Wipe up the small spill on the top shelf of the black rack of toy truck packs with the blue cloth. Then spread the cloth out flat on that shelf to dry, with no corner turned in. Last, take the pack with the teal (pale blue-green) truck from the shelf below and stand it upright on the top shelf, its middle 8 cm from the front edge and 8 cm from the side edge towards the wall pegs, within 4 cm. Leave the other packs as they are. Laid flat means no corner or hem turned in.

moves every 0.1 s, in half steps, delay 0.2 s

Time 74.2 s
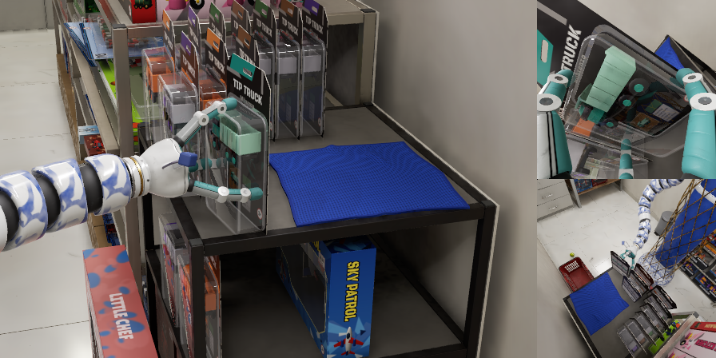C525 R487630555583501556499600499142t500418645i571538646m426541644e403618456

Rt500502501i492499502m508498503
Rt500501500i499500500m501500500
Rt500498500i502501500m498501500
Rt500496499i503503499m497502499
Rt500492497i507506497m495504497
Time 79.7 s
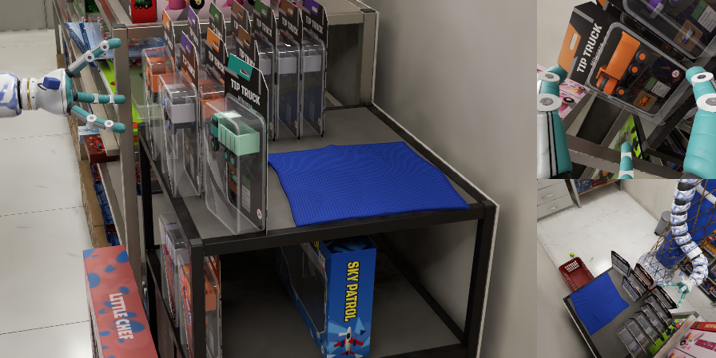C525 R433629631599500515500600500142t500410642i578545642m422545642e358626555

R498502500
R498508500e498508500
R500516500e498516500
R500528500e500530500
R500538500e500540500
R500550500e500550500
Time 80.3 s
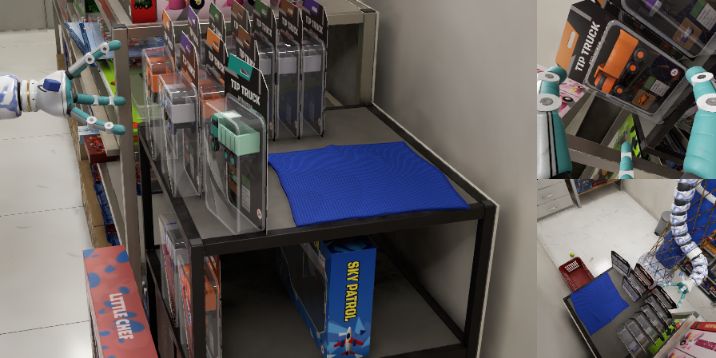C525 R433632631599500515500600500142t500410642i578545642m422545642e358628555

R500560500e500556500
R500568500e500558500
R500566500e500558500
R498560500e500556500
R498552500e500554500
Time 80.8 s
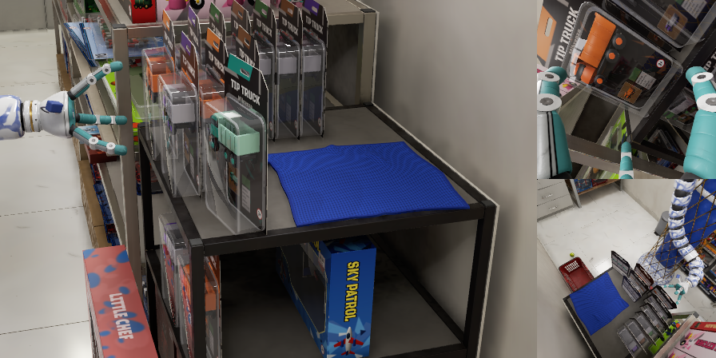C525 R433643631599500515500600500142t500410642i578545642m422545642e358638555

R498552500e500554500
R500552500e500554500
R500556500e500554500
R500550500e500552500
R500550500e500552500
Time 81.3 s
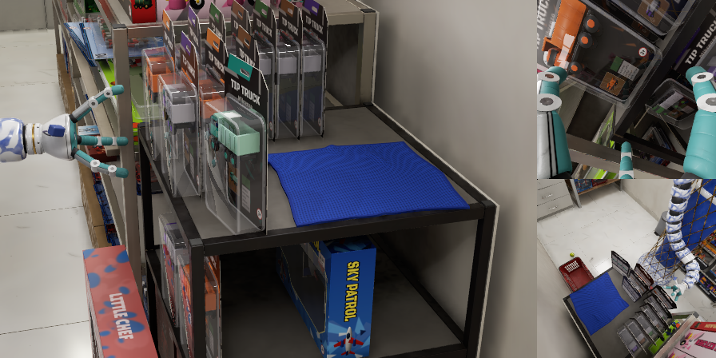C525 R433653631599500515500600500142t500410642i578545642m422545642e358647555

R498550500e500552500
R498552500e500552500
R498552500e500552500
R500552500e500552500
R500552500e500552500
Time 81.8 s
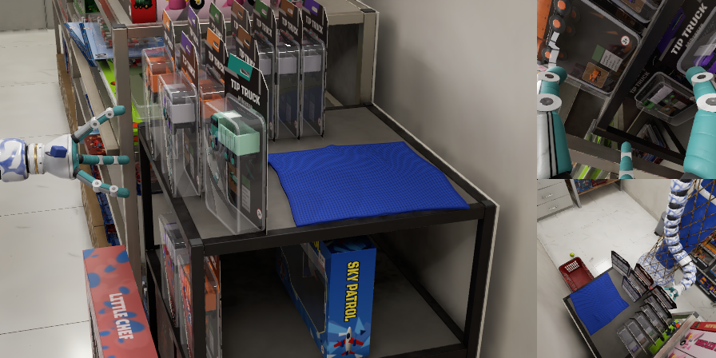C525 R433664631599500515500600500142t500410642i578545642m422545642e358659555

R500552500e500552500
R500550500e500552500
R500550500e500552500
R500550500e500552500
R500552500e500552500
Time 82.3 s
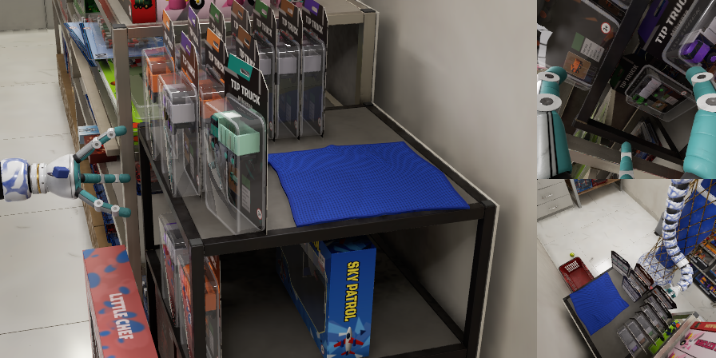C525 R433674631599500515500600500142t500410642i578545642m422545642e358669555

R498550500e500552500
R498550500e500552500
R498552500e500554500
R500554500e500554500
R500554500e500554500
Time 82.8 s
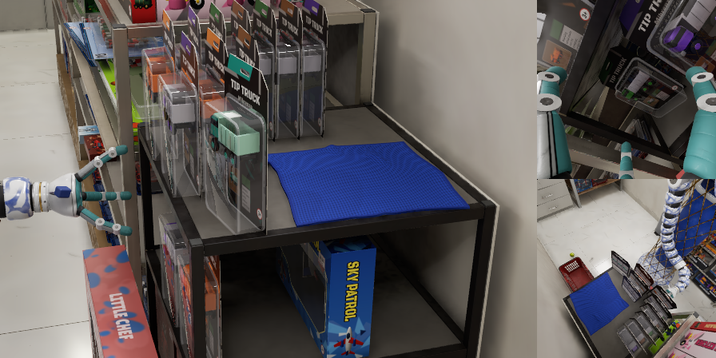C525 R433685631599500515500600500142t500410642i578545642m422545642e358679555

R500552500e500554500
R500552500e500554500
R500548500e500554500
R500542500e500552500
R500532500e500542500
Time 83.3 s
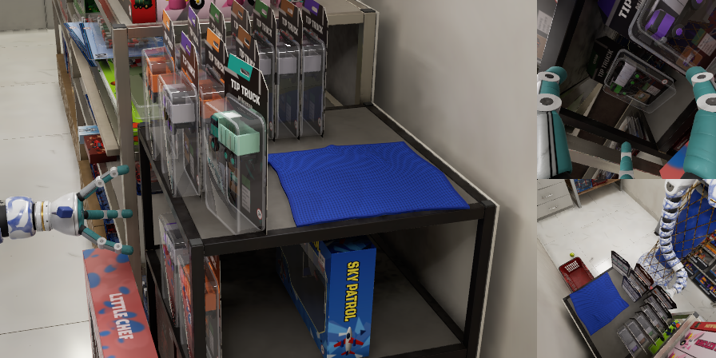C525 R433695631599500515500600500142t500410642i578545642m422545642e358690555

R498522500e500528500
hold
hold
R500502500
hold
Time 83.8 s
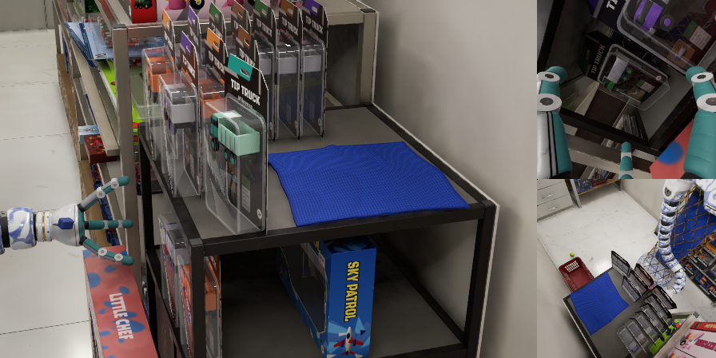C525 R432699631599500515500600500142t500410642i578545642m422545642e358695555

hold
R530504507500496502500
R560506515498492502500
R584508522498490500500
R589506524
R589504526500494500500
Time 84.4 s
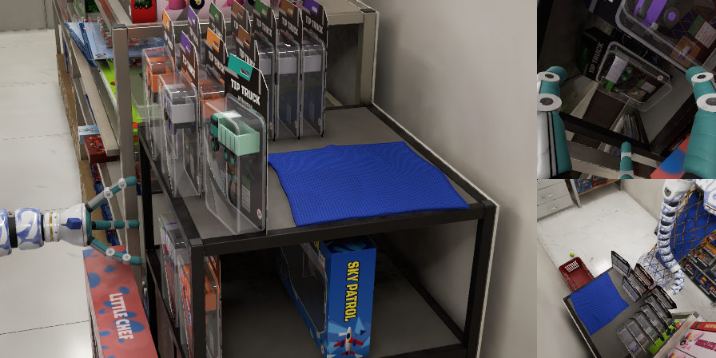C525 R439700633598500518500600500142t500410642i578545642m422545642e363696555

R587500528500498500500t500495497i504503497m496503497
R581500528500508500500
R575500532500516502500t500496497i504502497
R567500530500524502500
R563498525500526502500
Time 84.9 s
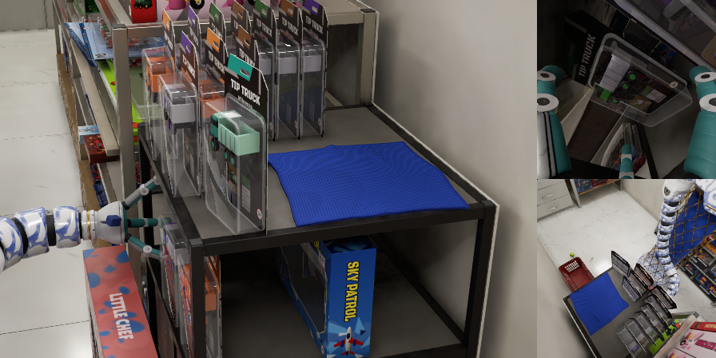C525 R455700638598500517500600500142t500405639i581547640m419547639e372694560

R556496517500526500500
R548498511500522500500
R532498505500516502500
R518500502
hold
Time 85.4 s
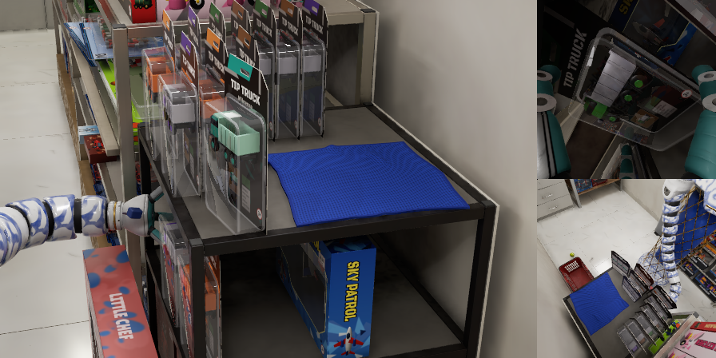C525 R467701642600499501501600499142t500405638i583547638m418548639e376684579

hold
R498500498500500500500
hold
Rt500507504i494497504m506496504
Rt500513508i489494508m511493508
Rm511494507
Rt500509504i490494504m510494504
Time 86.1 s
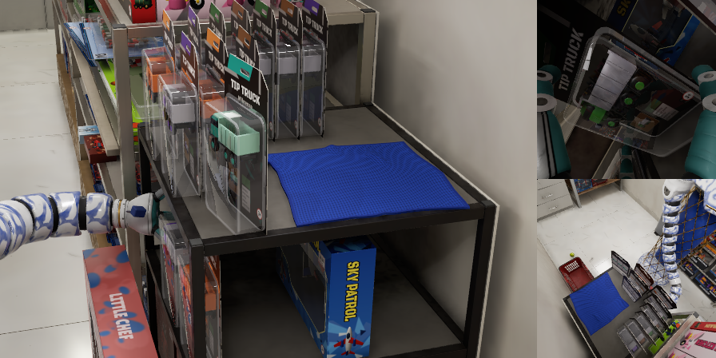C525 R468700642600500499500600500142t500406639i582547639m419547639e377682583

Rt500507501i499500500m499501499
Rt500505501
Rt500496499i497499502m510495504
R500500500t500499500i489494505m519489506
Rt500506502i482490507m521488506
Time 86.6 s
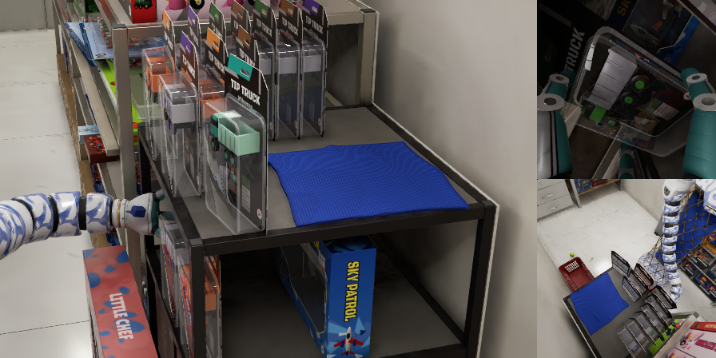C525 R468700642600500499500600500142t500420646i575543644m425543644e377682583

Rt500509503m520490505
Rt500509503i483493506m519492505
Ri484494505
hold
hold
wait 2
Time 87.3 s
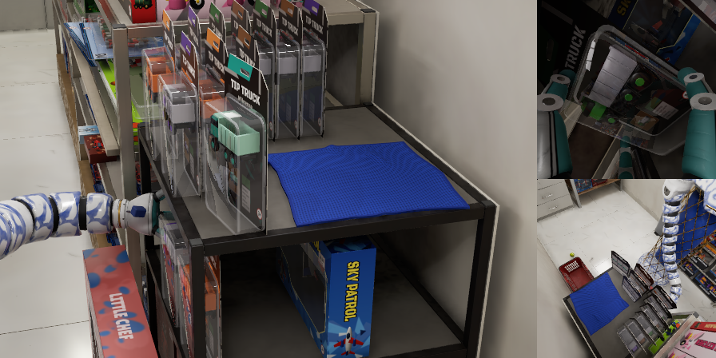C525 R468701642600500499500600500142t500419646i573540645m431538646e377682583

R498498496
hold
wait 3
R492500500500490500500
R484500498500478500500
R474500493500468500500
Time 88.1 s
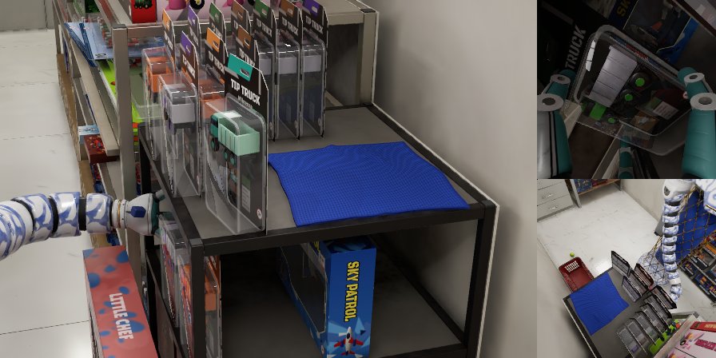C525 R468701642600501499499600499142t500419646i573540645m431538646e377683582

R468498489502464500500
R464498487502462498500
R462498487502460498500
R466498487500466498500e502542402
R476498491
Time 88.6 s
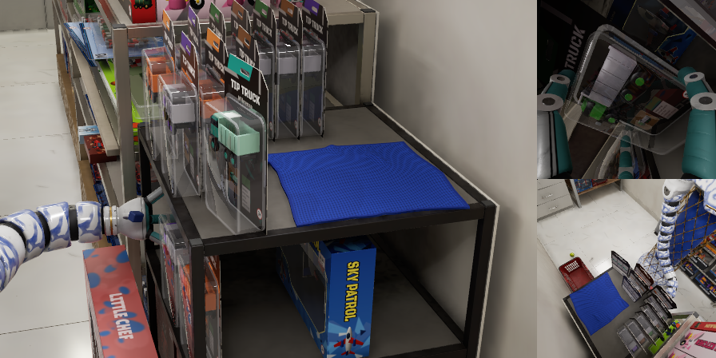C525 R463701641598501520499600499142t500419646i573539645m431538646e378691566

Ri484495505m518493504
hold
hold
R500498500500498500500t501506502i487496505m515494504
Rt500502501i495498502m505498502
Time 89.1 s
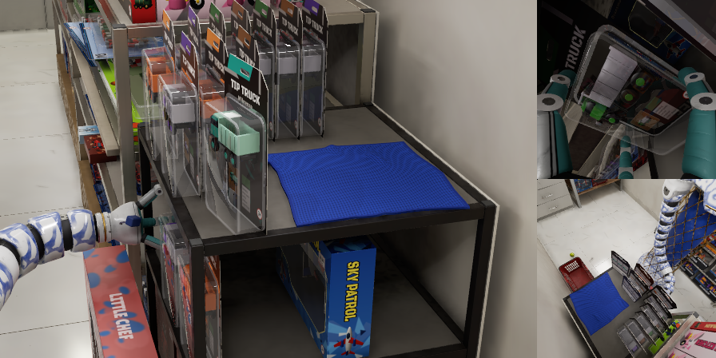C525 R459701640595501531500600499142t500420646i573540645m431538646e379696554

Rt500499500i501500500m499500500
R498500500t500497499i502501499m498501500
Rt500495498i503502498m497502500
Rt500489494i507506495m491507495
Rt500492496i506506495m491507494
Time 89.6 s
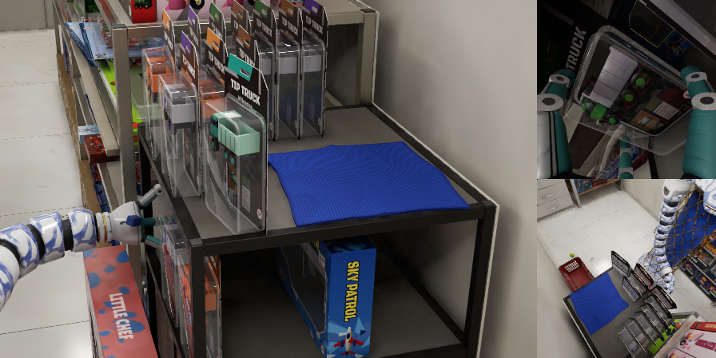C525 R459700640595501532500600499142t500417646i576541644m428539645e379696553

Rt500496498i502503498m495504496
Rm499501499
Ri498500501
R498500498
R484498492500502500500
R468498485500506500500
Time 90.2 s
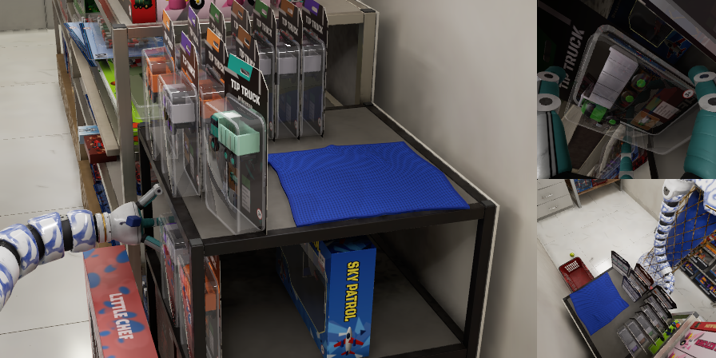C525 R459701640595501532500600499142t500409641i580546641m420545641e379696553

R448498479500508500500
R433498474500510500500m501500500
R421498470500510500500
R411496468500510500500
R403490466502510498500
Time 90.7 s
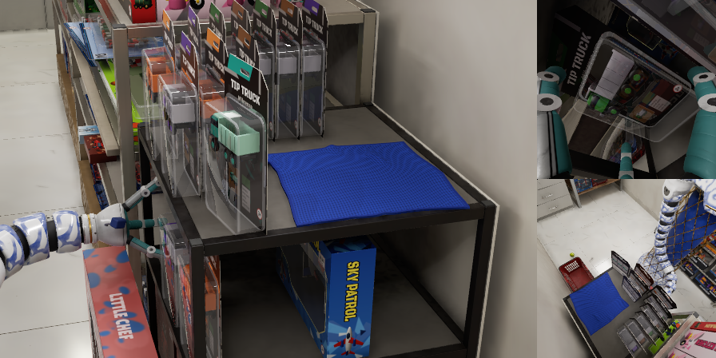C525 R450701636596501528499600499142t500409642i579546641m421545641e372697551

R397482462502510498500
R391474462502510498500
R391470460500510500500
R417474470
R450484483
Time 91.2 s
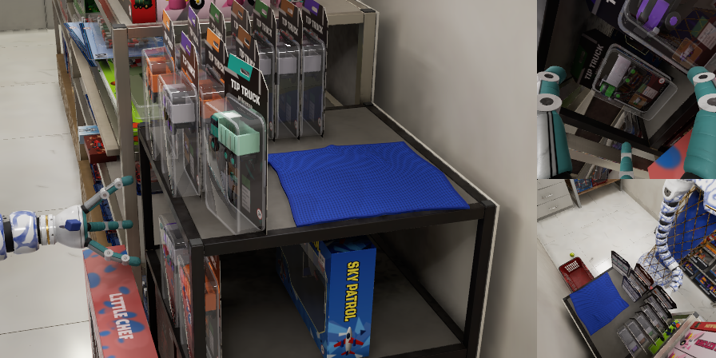C525 R432698629597501523499600500142t500409642i579546641m421545641e361698548

R478492492
hold
hold
hold
hold
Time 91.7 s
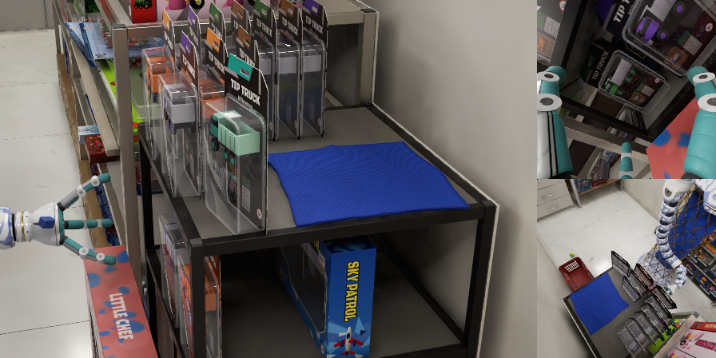C525 R424695626598501521499600499142t500409642i579546641m421545641e354697545

hold
R500500502
hold
R500500502
hold
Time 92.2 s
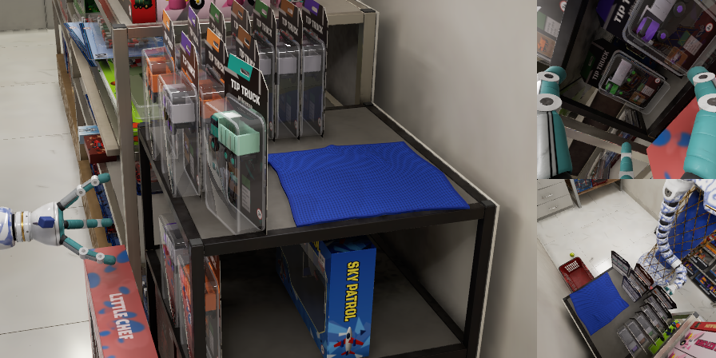C525 R424695626598501520499600500142t500409642i579546641m421545641e354697546

hold
hold
hold
hold
hold
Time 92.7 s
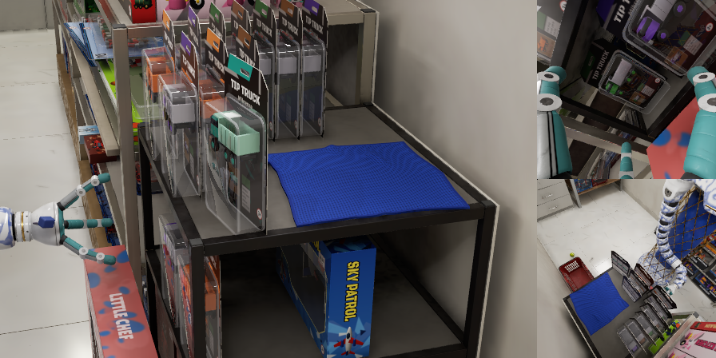C525 R424695626598501520499600500142t500409642i579546641m421545641e354697546

done
